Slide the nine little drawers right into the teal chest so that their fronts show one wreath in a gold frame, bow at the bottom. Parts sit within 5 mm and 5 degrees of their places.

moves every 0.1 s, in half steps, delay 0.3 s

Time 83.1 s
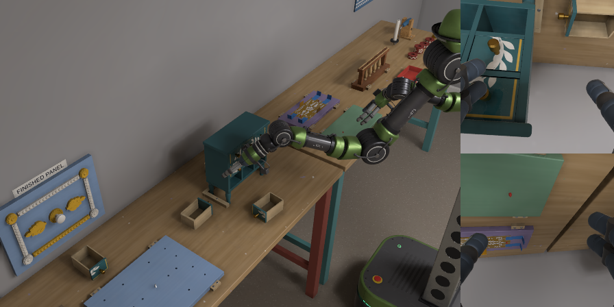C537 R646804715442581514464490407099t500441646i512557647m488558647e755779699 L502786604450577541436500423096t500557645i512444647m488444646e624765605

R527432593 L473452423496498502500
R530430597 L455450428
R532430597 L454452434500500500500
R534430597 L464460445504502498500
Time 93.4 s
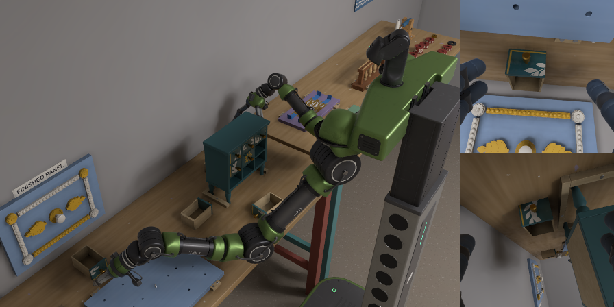C537 R512813709460571442574487434123t500429646i512570646m488570647e603803673 L399818511450577541436500423096t500557645i512444647m488444647e518801525

R462520457504492500500
R481512475
R494504488
hold
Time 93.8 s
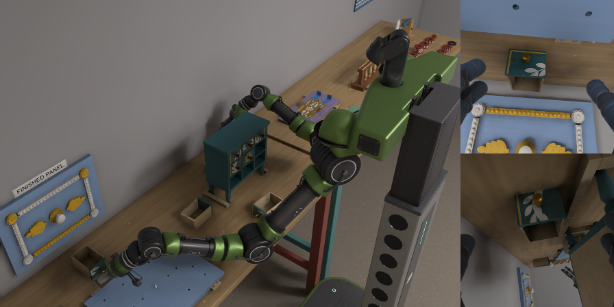C537 R497820696466574441580489441123t500429646i512570646m488570647e596801668 L399818511450577541436500423096t500557645i512444647m488444647e518801525

hold
hold
hold
R504498502
R506498504
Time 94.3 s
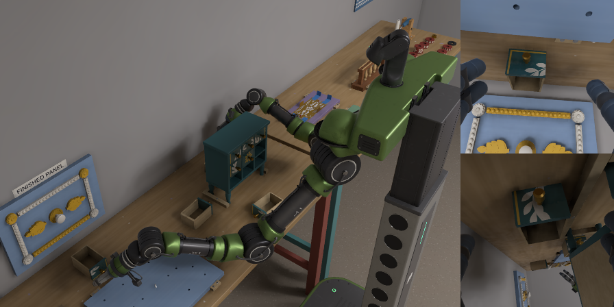C537 R494822692468574441581489442123t500429646i512570646m488570647e594801666 L399818511450577541436500423096t500557645i512444647m488444647e518801525

hold
R504498502
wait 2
R489518476498500488500t500508500i500491500m500493500 L489504518498500502500t500508500i500492500m500492500
R478538453495498478500t500512500i500487500m500489500 L473510539498500504500t500512500i500487500m500488500
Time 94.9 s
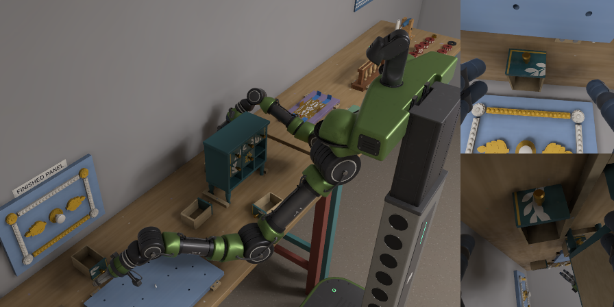C537 R495822693468574441581489442123t500429646i512570646m488570647e595801666 L399817511450577541436500423096t500557645i512444647m488444647e518801525

R474558439495498480500t500511500i500488500m500489500 L464516557500500504500t500512500i500488500m500488500
R476564445t500511500i500488500m500490500 L462518561504500504500
R486556458500500496500t500511499i500488500m500490499 L472516553
R493538472t500511499i500488500m500490499 L483510541504500502500
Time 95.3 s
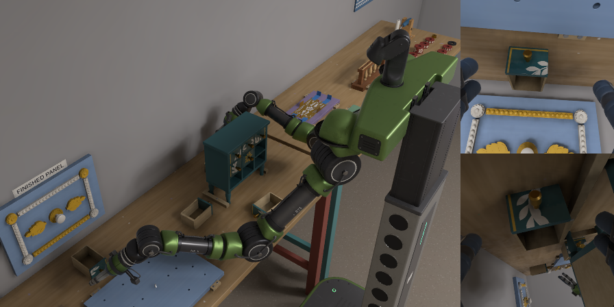C537 R493824690472575440580484442109t500436646i512562647m488563647e592800666 L398818514450576540436499423110t500564645i512437647m488437647e517801526

Rt500511500i500488500m500489500 L493504524504500502500
R502508494t500513500i500488500m500488500
Rt500511500i500495500m500488500
R502500500t500501500i500499500m500499500
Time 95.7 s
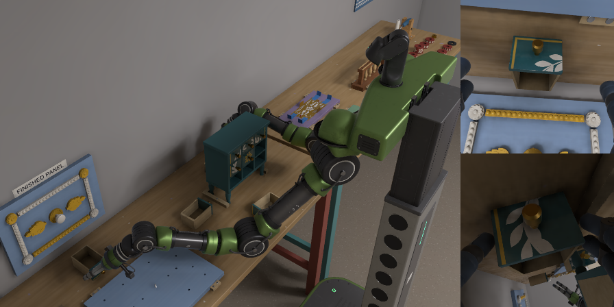C537 R489835681476576439580479443079t500451645i512546646m488549646e591801662 L391822524449575542436500423124t500571645i512430647m488430647e514799530

Rt500509499i500492499m500494499
R502496500t500519497i500484498m500486499
R502482500t500526495i500479497m500480498
R502462500i500480497
R502440500t500526495i500478497m500479498
R504426500
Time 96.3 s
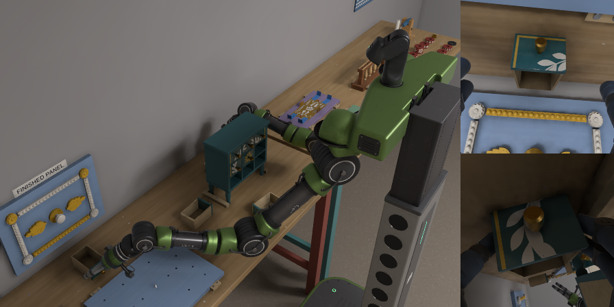C537 R489835681476576440580480443067t500458645i512541646m488544646e591801661 L391822525448574543436500423124t500571645i512430647m488430647e514799530

R504426500m500479497
R504436502
R504458502
hold
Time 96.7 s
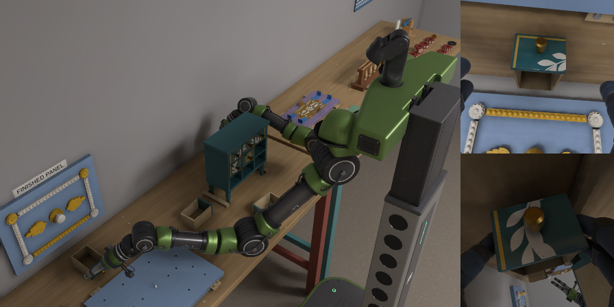C537 R489829681476576440579480443066t500458645i512540646m488543647e590800662 L391822525448574543436500423124t500571645i512430647m488430647e514799530

R502492500
hold
hold
hold
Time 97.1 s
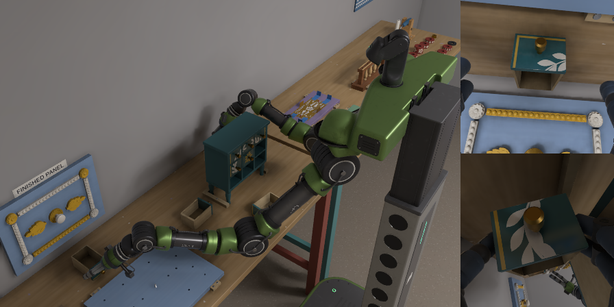C537 R489819681476576440579480443066t500458645i512540647m488543647e589798663 L391822525448574543436500423124t500571645i512430647m488430647e514799530

L480514509508498492500t500491500i500508500m500508500
L457532520515498485500t500488500i500511500m500512500
L447548532516498487500t500488500i500511500m500511500
L455556538t500489500i500510500m500511500
L471548533t500488500i500511500m500511500
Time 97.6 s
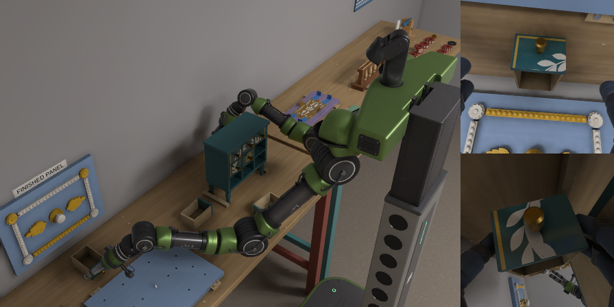C537 R489819681476576440580480443066t500458645i512540647m488543647e588798663 L390823525449574544436502423120t500569646i512432647m488432647e513798530

L483532523t500488500i500511500m500511500
L494514512t500489500i500511500m500511500
L500504504t500488500i500511500m500512500
Lt500490500i500511500m500512500
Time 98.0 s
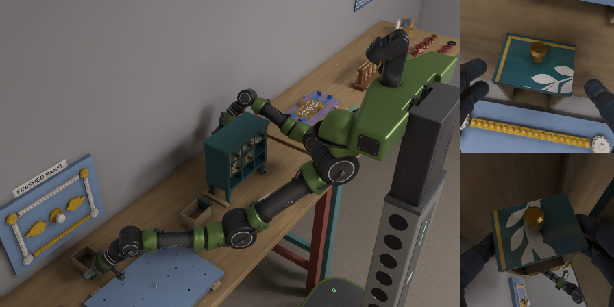C537 R489819681476576440579479443066t500458645i512540647m488543647e588798663 L381832530453574548437511423089t500553646i512447647m488447647e505789531

Lt500500499i500499500m500500499
Lt500491499i500504499m500507499
L504496500t500481496i500512498m500514498
L502480500t500475495i500518497m500520498
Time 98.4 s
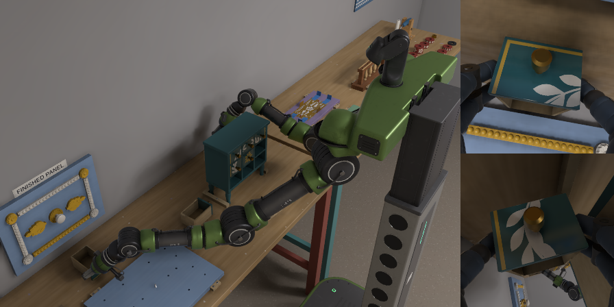C537 R489819681476576440580480443066t500458645i512540647m488543647e588798663 L380834532453574548437511423068t500542646i512458647m488457647e503788531

L502460500
L502436500t500475495i500520497m500523497
L504424500
L504424500
R504498500 L504434500
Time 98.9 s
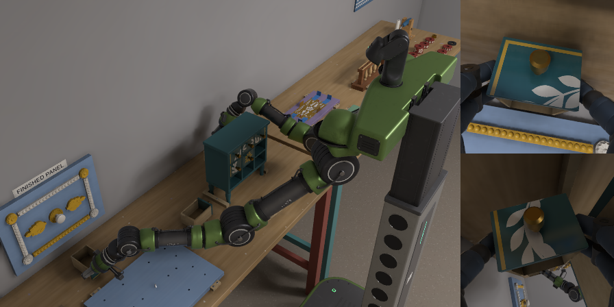C537 R489819681476576440580479443066t500458645i512540647m488543647e588798663 L380832532453574548438511423065t500540645i512459647m488457646e503788531

L504456500
hold
hold
hold
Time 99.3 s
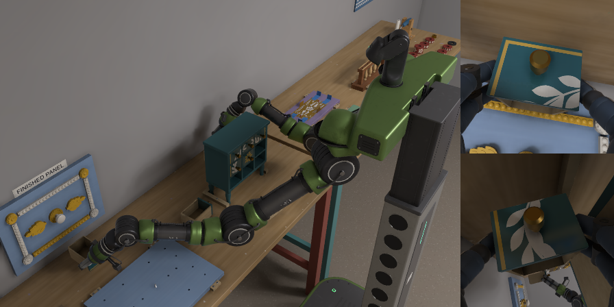C537 R489819681476576440580480443066t500458645i512540647m488543647e588798663 L380820532453574548438510423065t500540645i512459647m488457646e503787531

hold
R511490522500502502500 L510474496500498500500
R520482545500504504500 L518450489500496502500
R535472573502506504500 L529420481498496502500
R547466586502506504500 L539404475498496502500
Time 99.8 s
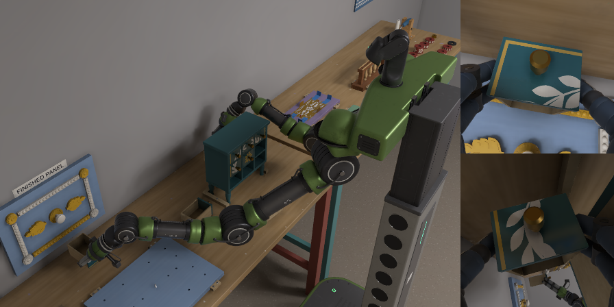C537 R489819681476576440580480443066t500458645i512540647m488543647e588798663 L380818532453574548438511423065t500540645i512459647m488457646e503787531

R563464592502504504500 L545394468
R575464591 L547394466502500500500
R583468585500498500500 L545404466502502498500
R583470581498496498500 L541418468502504498500
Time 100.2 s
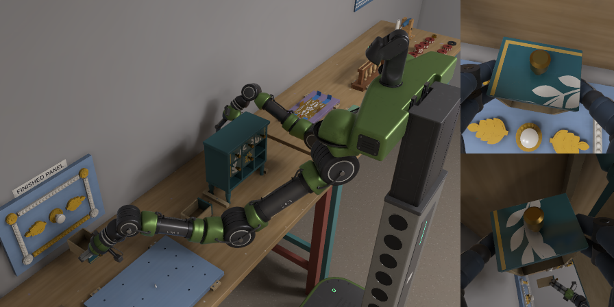C537 R493815691473576441578482440066t500458645i512540647m488543647e590797667 L384807529451574546439509421065t500540645i512459647m488457646e504788530

R579474571498496496500 L531438477
R568478562498496496500 L523458483500504500500
R554482546498496496500 L516474491
R539488531 L508488496500502500500
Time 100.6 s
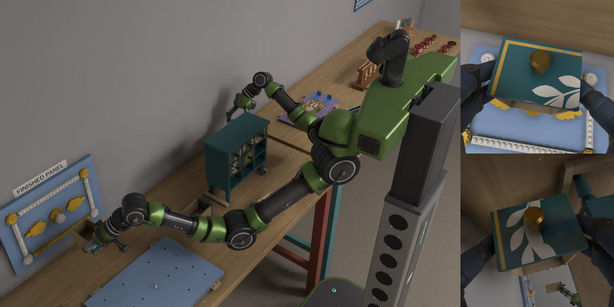C537 R506810706473576441578482440066t500458645i512540647m488543647e595796675 L391791523452574547439510421065t500540645i512459647m488457646e504788527

R523492517 L504494498
hold
L504496500
hold
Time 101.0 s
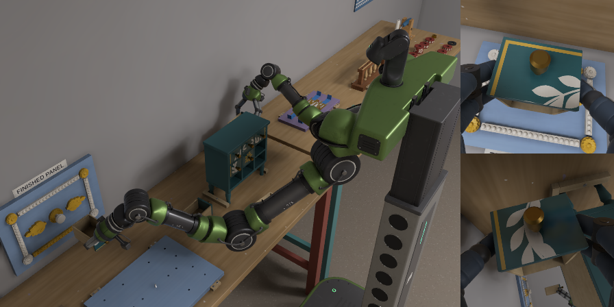C537 R516807715475576439579480442066t500458645i512540647m488543647e598794681 L394785521452574548438510422065t500540645i512459647m488457646e504787525

hold
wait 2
L504496502
hold
hold
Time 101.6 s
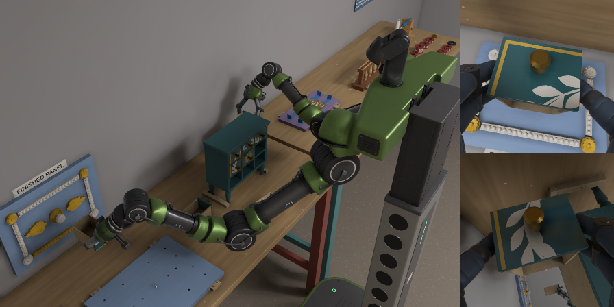C537 R517806716476576439579479443066t500458645i512540647m488543647e598794681 L394785521453574548438511422065t500540645i512459647m488457646e504787525

R504496500 L504494500
R504490500e498488502 L504488500e498490502
R504480500e498478502 L504478500e498480502
R504470500e498466502 L504468500e498468502
R504460500e498456502 L504458500e498458502
R504450500e496448502 L504448500e498450502
R502440500e496442504 L502438500e496442502
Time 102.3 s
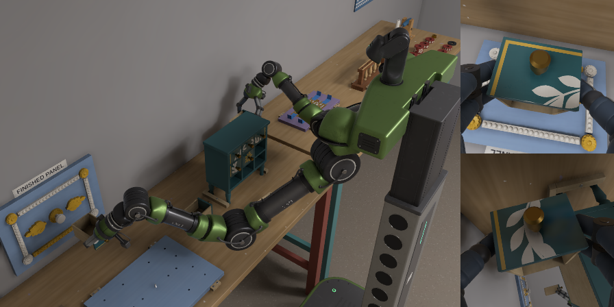C537 R517804716476576439579479443066t500458645i512540647m488543647e598793681 L394783521453574548438511422065t500540645i512459647m488457646e504785525

R502432500e494438506 L502430500e494438500
R502436500e494440504 L504434500e494440500
R504442500e496442504 L504440500e496444502
R504446500e498444502 L504446500e498446502
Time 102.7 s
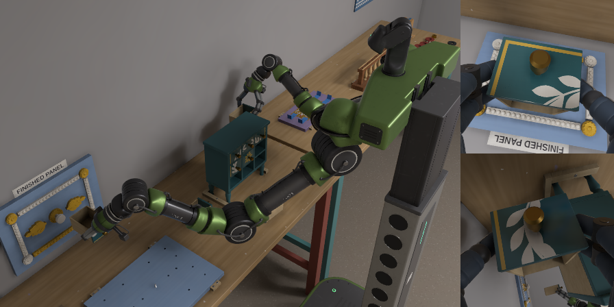C537 R517796716476576439579479443066t500458645i512540647m488543647e598785681 L394775521453574548438510422065t500540645i512459647m488457646e504778525

R504446500e498444502 L504446502e498446502
R504444500e498444502 L504444502e498446502
R504446500e498444502 L504446502e498446502
R504446500e498444502 L504444500e498444502
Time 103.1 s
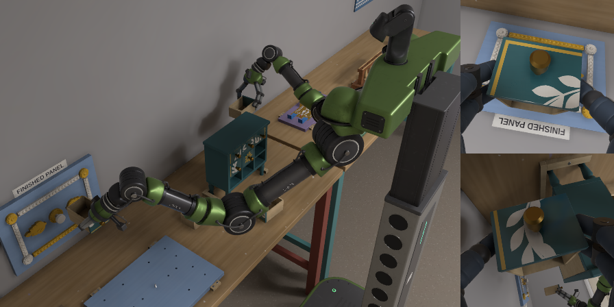C537 R517785716476576439579479443066t500458645i512540647m488543647e598775682 L394764521453574548438510422065t500540645i512459647m488457646e503768525

R504444500e496442502 L504442500e498444502
R504446500e498442502 L504444500e498444502
R504446500e496442502 L504442500e498444502
R504444500e496442502 L504442500e498444502
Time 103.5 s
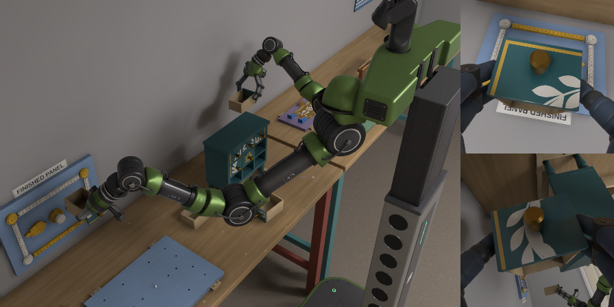C537 R517776716476576439579479443066t500458645i512540647m488543647e598766682 L394755521453574548438511422065t500540645i512459647m488457646e503759525

R504444500e496442502 L504442500e498444502
R504442502e496442502 L504442500e498444502
R504446502e496442502 L504446500e498446502
R504446500e496442502 L504444500e498444502
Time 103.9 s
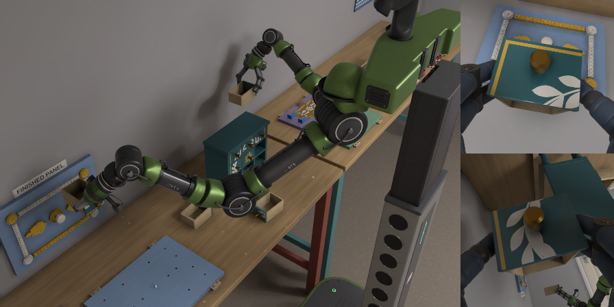C537 R517768716476576439579479443066t500458645i512540647m488543647e598757681 L394747521453574548438511422065t500540645i512459647m488457646e503749525

R504444500e496442502 L504442500e498444502
R504446500e496442502 L504442500e498444502
R504444500e496442502 L504442500e498444502
R504444500e496442502 L504444500e498444502
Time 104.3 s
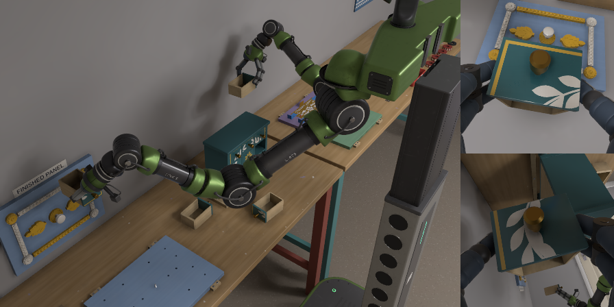C537 R517759716476576439579479443066t500458645i512540647m488543647e598748682 L394738521453574548438511422065t500540645i512459647m488457646e503740525

R504444500e496442502 L504444502e498444502
R504446500e496442502 L504446502e498446502
R504452500e498444500 L504450502e500448502
R504462500e500448500 L504458500e502452502
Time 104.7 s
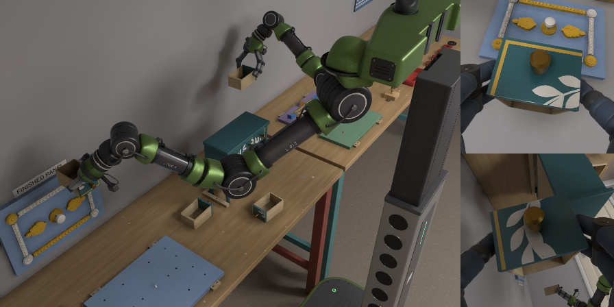C537 R517748716476576439579479443066t500458645i512540647m488543647e598738682 L394727521453574548438511422065t500540645i512459647m488457646e503730525

R504472500e498462500 L504468500e502464502
R504482500
hold
L504494500
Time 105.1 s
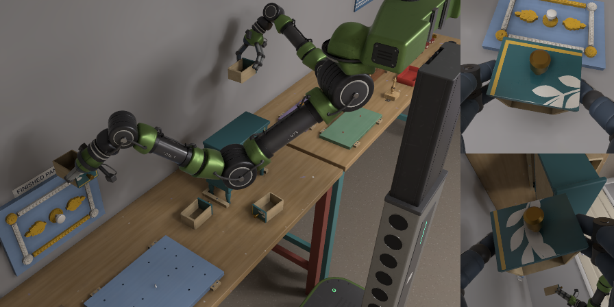C537 R517740716476576439579479443066t500458645i512540647m488543647e598729681 L394719521453574548438511422065t500540645i512459647m488457646e504722525

hold
hold
hold
B499501500
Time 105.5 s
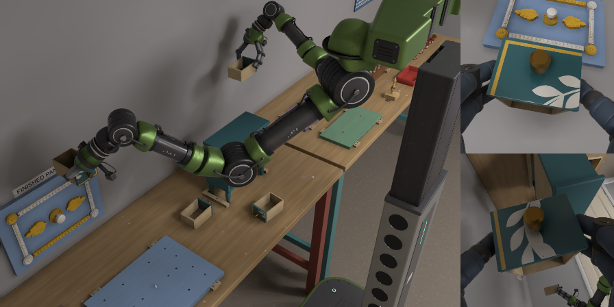C537 R517739716476576439579479443066t500458645i512540647m488543647e598727681 L394718521453574548438511422065t500540645i512459647m488457646e504719525

B495507500
B487518500
B479531500
B472541500
B468546500
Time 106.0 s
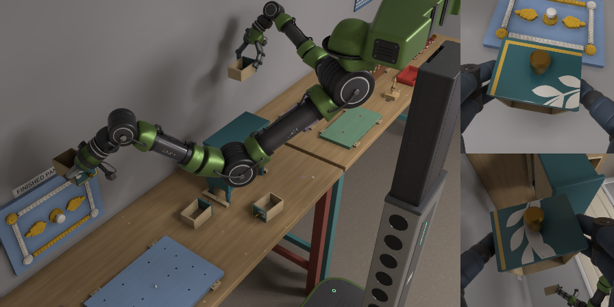C537 R517739716476576439579479443066t500458645i512540647m488543647e598727680 L394718521453574548438510422065t500540645i512459647m488457646e504719523

B466548500
B468546501
B472541500
B478531500
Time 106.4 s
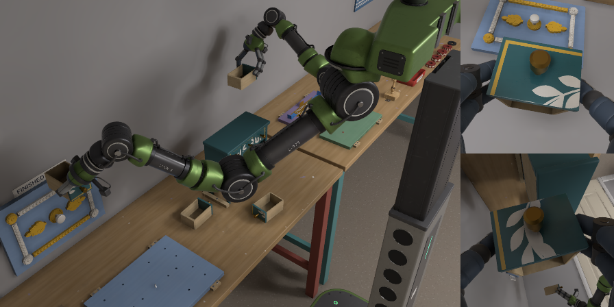C537 R516739696476576439579479443066t500458645i512540647m488543647e598728660 L393718501453574548438510422065t500540645i512459647m488457646e503720504

B486520500
hold
hold
hold
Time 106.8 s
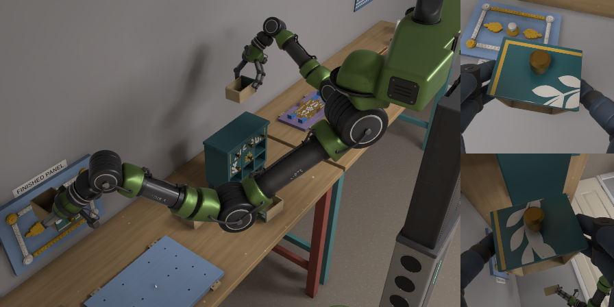C537 R514739672476576440579480443066t500458645i512540647m488543647e596727639 L391718477453574548438511423065t500540645i512459646m488457646e501719482

hold
hold
hold
hold
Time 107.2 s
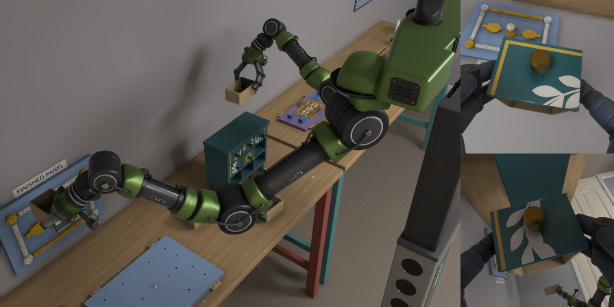C537 R514739672476576439579479443066t500458645i512540647m488543647e596727637 L392718477453574548438510422065t500540645i512459646m488457646e501720480

hold
L504496506
hold
hold
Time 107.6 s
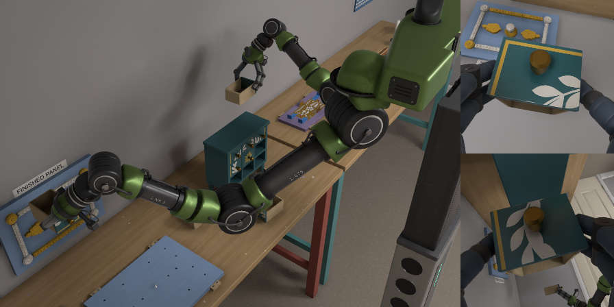C537 R514739671476576440579480443066t500458645i512540647m488543647e596727636 L392718475453574548438511422065t500540645i512459646m488457646e501719480

hold
hold
R517506477500512500500
R533516459500526500500
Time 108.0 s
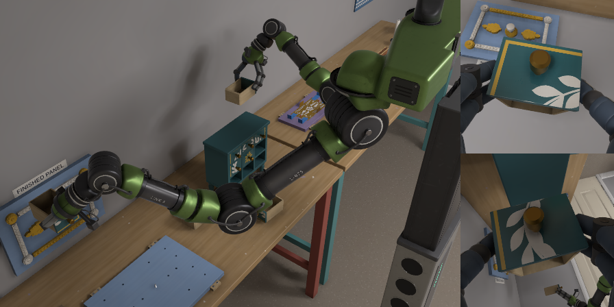C537 R514739672476576439579479443066t500458645i512540647m488543647e596727636 L392718476453574548438510422065t500540645i512459646m488457646e501719480

R552528436500542502500
R565532422502550502500
R575536409502556502500
R580536401500560502500
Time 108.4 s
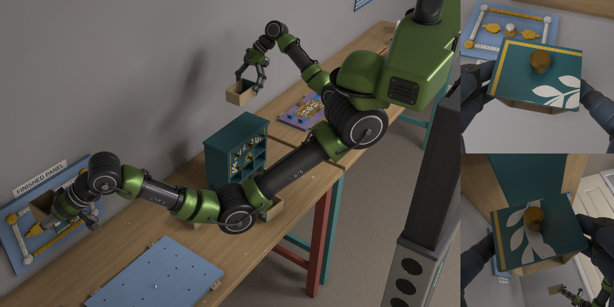C537 R516740669472576441576479438066t500458645i512540647m488543647e598731633 L391718476453574548438511422065t500540645i512459646m488457646e501719480

R582536399500560502500
R584536401500560502500
R587538405500560502500
R589542409498560500500
